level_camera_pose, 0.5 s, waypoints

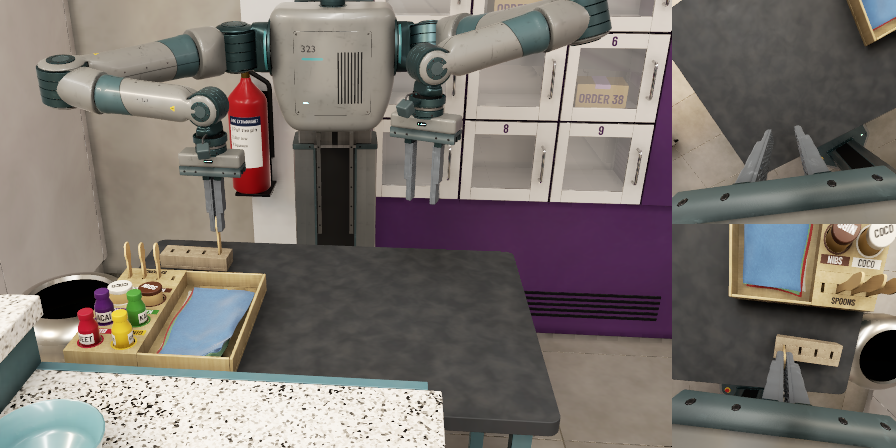R -259 630 1391, 0 100 0, -99 0 14, 3. L 168 532 1311, -1 100 -1, -90 0 44, 38. Base. Camera 731, 0 41 91, 100 1 0
R435657598500600500401500514003 L542633578499600499410500544038 B500500500

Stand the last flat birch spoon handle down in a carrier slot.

R433644593500600500401500513005
